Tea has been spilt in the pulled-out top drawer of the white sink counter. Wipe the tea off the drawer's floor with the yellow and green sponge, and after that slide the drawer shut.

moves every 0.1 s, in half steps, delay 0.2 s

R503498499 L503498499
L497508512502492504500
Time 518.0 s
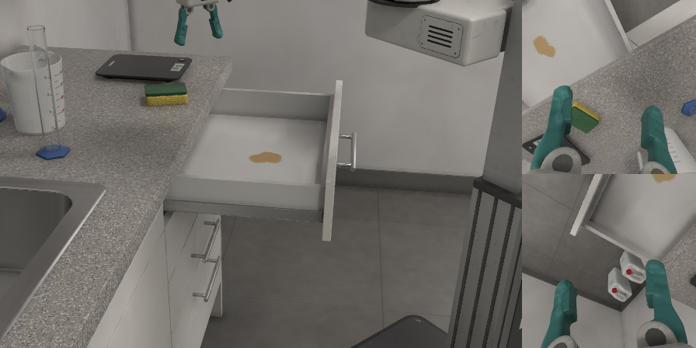C528 R531593676500600500421500439072e588503637 L469599579500600500420500440072e522490562

L490522531504478509500
L484534549505468515500
L480540556505462515500
L480542560507460516500
L478542559507460519500
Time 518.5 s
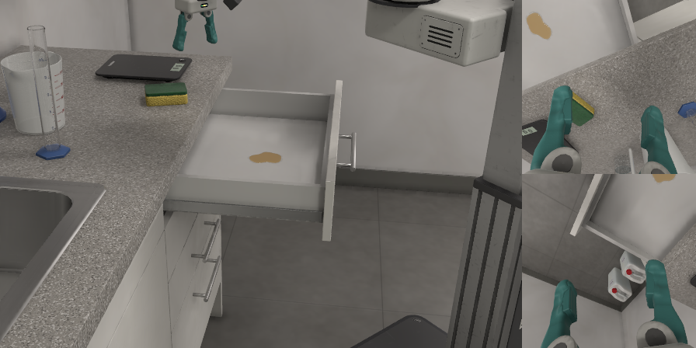C528 R531592676500600500421500439072e588503637 L466605587493600502434497425072e519494569

L478542559506460520500
L478542559507458519500
L478542559507458519500
L479542557506460518500
L478542559506460518500
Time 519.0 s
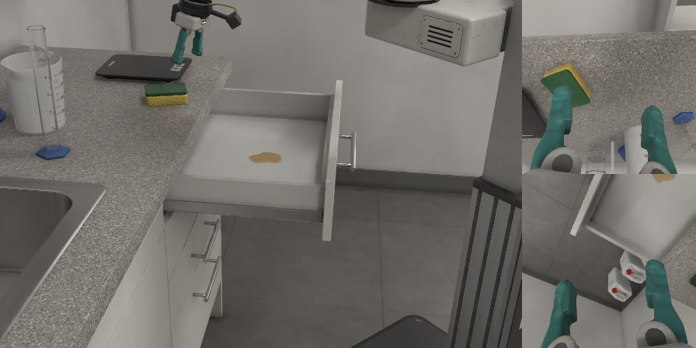C528 R531592676500600500421500439072e588503637 L459617602477597502466494406072e517505584

L480542560507460519500
L479542557507460519500
L479542557507460519500
L478540555506460518500
L482536552506464518500
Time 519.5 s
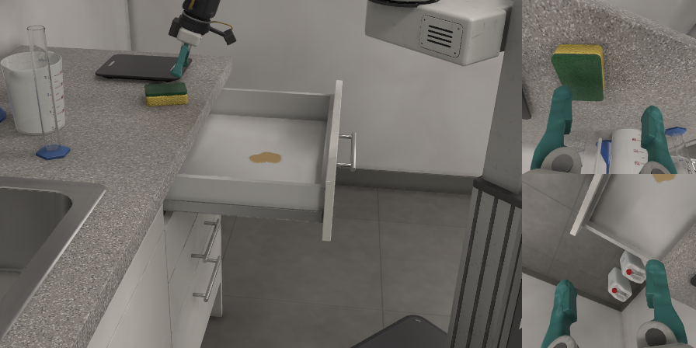C528 R531592677500600500421500439072e588503637 L453629617464593496501496400072e522522602

L488526539503474514500
L496510518503488507500
hold
hold
hold
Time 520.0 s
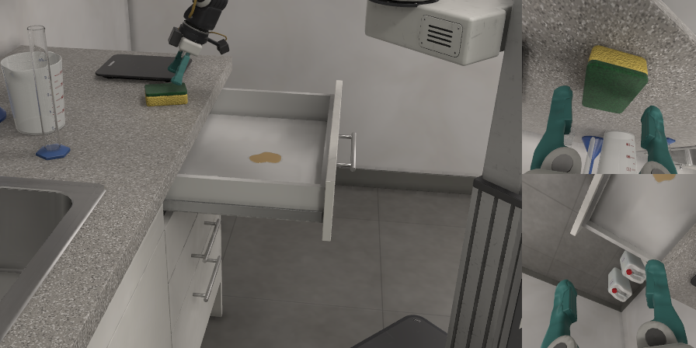C528 R531592677500600500421500439072e588503637 L450634625457590491520500402072e527535609

hold
hold
L504498498
hold
L505496499
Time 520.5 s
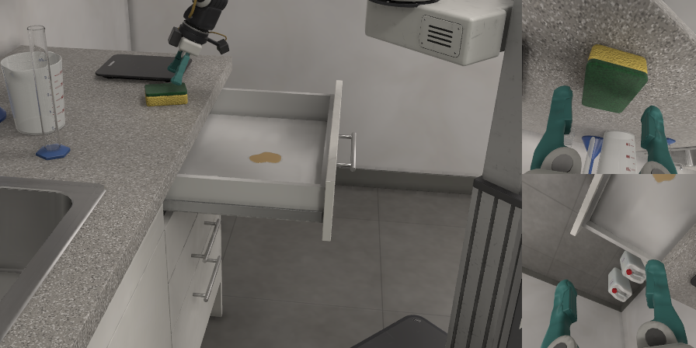C528 R531593677500600500421500439072e588503637 L450634625457590491520500402072e527535609

hold
hold
L499500497
L491510495
L485522493
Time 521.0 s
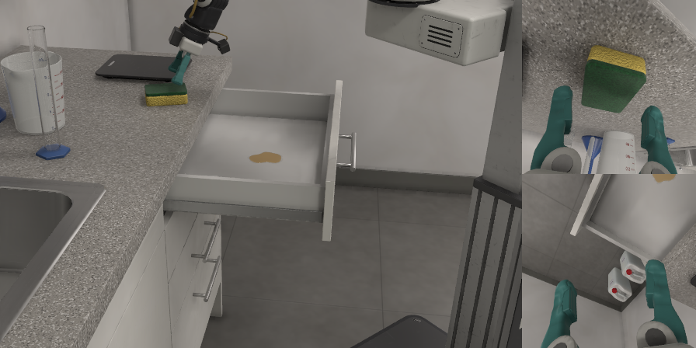C528 R531592677500600500421500439072e588503637 L450634625457590491520500402072e527534609

L481530493
L481532493
L484530495
L490526496
L497516498
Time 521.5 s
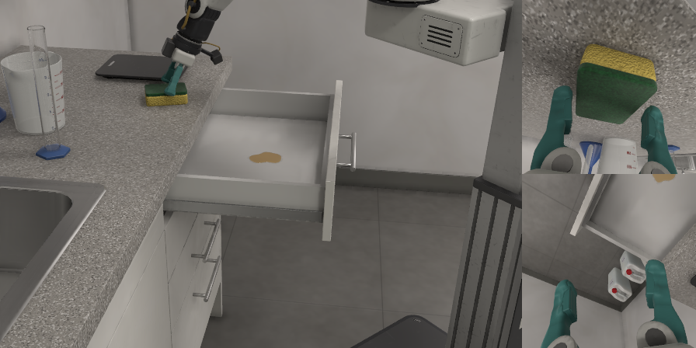C528 R531592677500600500421500439072e588503637 L445642624458590491520500402072e523543607

L501508498
hold
L503498499
L503496499499502502478
hold
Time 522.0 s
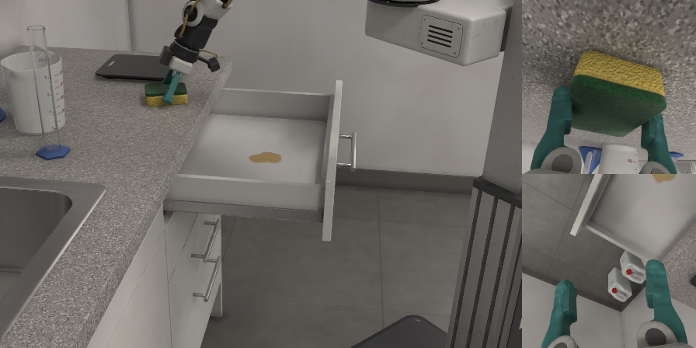C528 R531592677500600500421500439072e588503637 L444645623457590491520500402072e522546606

L503498499500500500500
hold
L501498498500500500497
hold
L504496498
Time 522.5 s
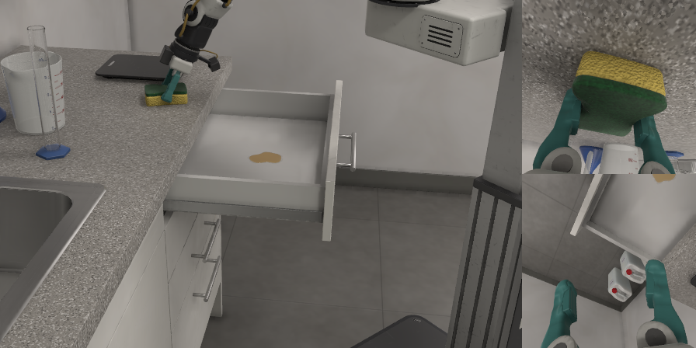C528 R531592676500600500421500439072e588503637 L444645624457590491519500402051e522546606

L515478498
L526456500
L532442501
L533444499
L522464499
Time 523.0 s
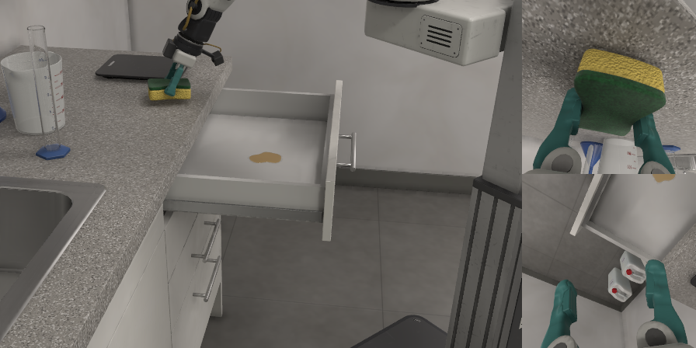C528 R531592677500600500421500439072e588503637 L448638624457590492519500402051e525537608

L510484499
hold
hold
hold
L528498501500518500500
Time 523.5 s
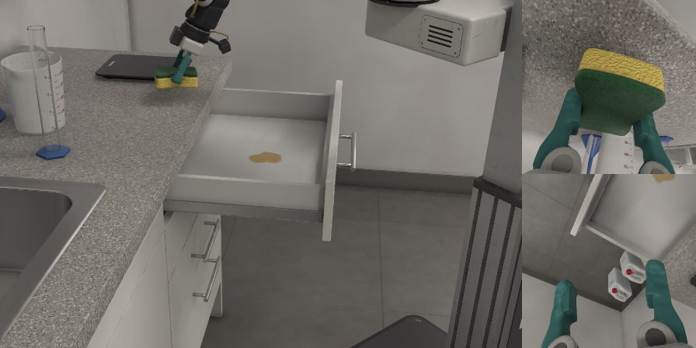C528 R531593677500600500421500439072e588503637 L451634624457590491519500402050e527533609

L553498502500536500500
L571498503500548500500
L575498504500550500500
L577500505500552500500
L577500505500552500500
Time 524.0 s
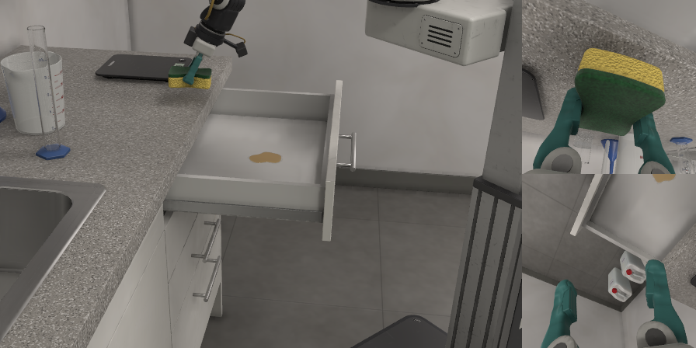C528 R531592676500600500421500439072e588503637 L463634624456590504490500401050e529523607

L577500505500554500500
L577502505501554498500
L578508503501554498500
L578518503500554500500
L576538502500552500500
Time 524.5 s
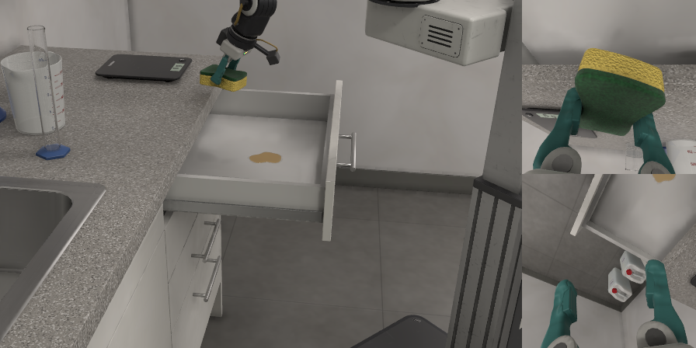C528 R531592677500600500421500439072e588503637 L482635626463590524445500416050e526514601

L574560501498550499500
L561586500499540497500
L548602499501530498500
L537610497500522500500
L533610496500520500500
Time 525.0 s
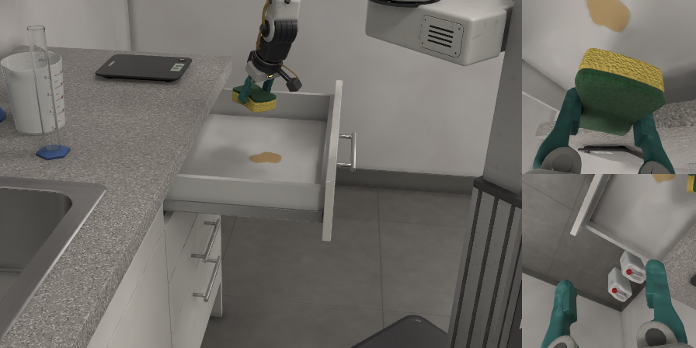C528 R531592677500600500421500439072e588503637 L498652627475590536418500443050e523528605

L525604497500516500500
L516596496500510500500
L509584496
L504568498
L501540498502500501500
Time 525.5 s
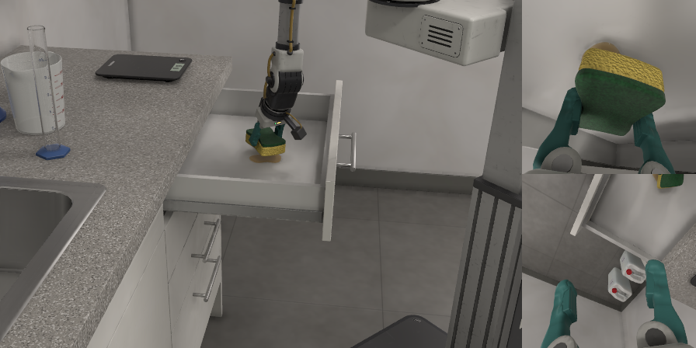C528 R531592677500600500421500439072e588503637 L504678626480590538411500454050e523553606

hold
hold
hold
hold
hold
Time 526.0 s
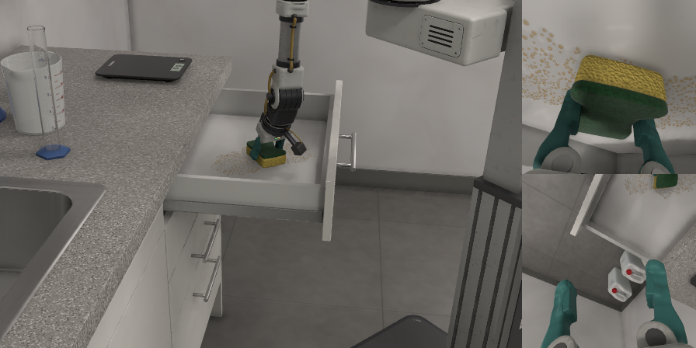C528 R531592677500600500421500439072e588503637 L504683626480590539411500454051e523559605

hold
hold
hold
hold
hold
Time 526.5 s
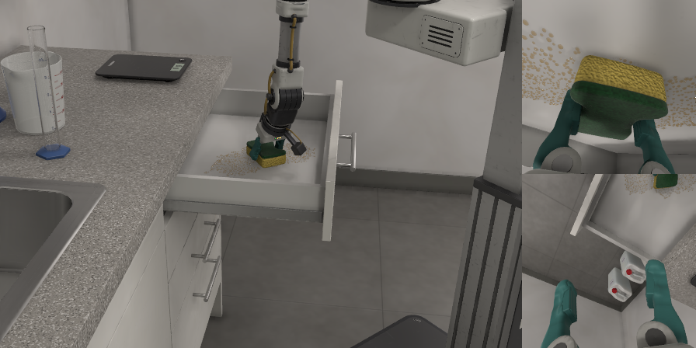C528 R531592677500600500421500439072e588503637 L504683626480590539411500454051e523559605

hold
hold
hold
hold
hold
